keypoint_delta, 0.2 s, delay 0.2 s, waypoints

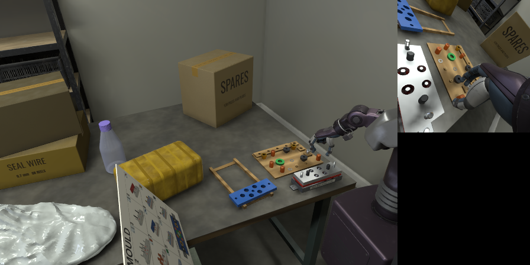R 430 666 901, 0 100 -1, -78 0 62, 39, tips 13 14 104, 20 65 105, 5 65 105, -8 34 55, -18 33 50. Base. Camera 741, -4 52 85, 100 7 0

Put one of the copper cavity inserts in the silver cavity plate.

R508506518498499512503499491t500504500i500495500m500496500r500500500l500500500 B500500500
